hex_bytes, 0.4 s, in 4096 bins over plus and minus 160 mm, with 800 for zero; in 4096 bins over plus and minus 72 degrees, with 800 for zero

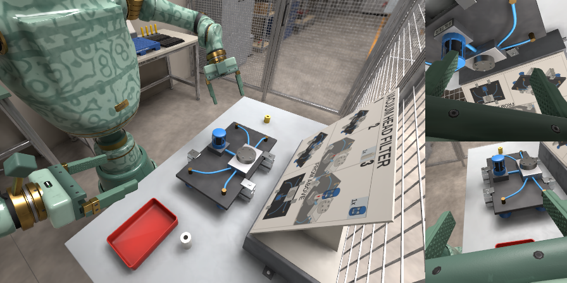R -199 322 250, 62 32 72, 77 -8 -63, 110. L 60 354 618, 32 82 -48, 95 -24 22, 90. Camera 568, 1 68 73, 100 -1 0

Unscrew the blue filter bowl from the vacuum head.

8008007FF800800800000593628A3293F9F49562E9
